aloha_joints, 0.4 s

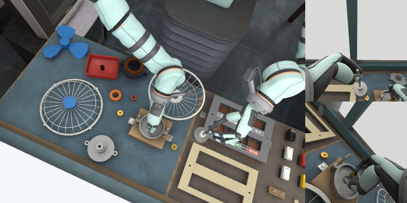R joints 81 25 -104 87 51 -73 130, 514 -17 70, 8 0 -100, 100 0 8, 4, tips 15 26 90, 16 49 92, 5 37 53. L joints 24 31 -17 120 49 -83 101, 509 134 237, 25 -65 -72, -93 -36 -1, 0, tips 13 -33 104, 20 -44 105, 6 -47 105. Torso joints 298. Base. Camera 714 -15 756, -38 -5 -93, -38 92 11
[0.423, 0.542, -0.304, 2.099, 0.852, -1.455, 1.759, 0.00, 0.013, -0.033, 0.104, 0.020, -0.044, 0.105, 0.006, -0.047, 0.105, 1.414, 0.431, -1.813, 1.526, 0.897, -1.280, 2.267, 0.05, 0.015, 0.026, 0.090, 0.016, 0.049, 0.092, 0.005, 0.037, 0.053, 0.298, 0.000, 0.000, 0.000]

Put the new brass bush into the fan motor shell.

[0.423, 0.543, -0.303, 2.101, 0.854, -1.456, 1.760, 0.00, 0.013, -0.045, 0.099, 0.019, -0.041, 0.104, 0.005, -0.039, 0.101, 1.374, 0.411, -1.820, 1.484, 0.848, -1.256, 2.269, 0.00, 0.017, 0.038, 0.084, 0.017, 0.038, 0.086, 0.005, 0.037, 0.053, 0.298, 0.000, 0.000, 0.000]
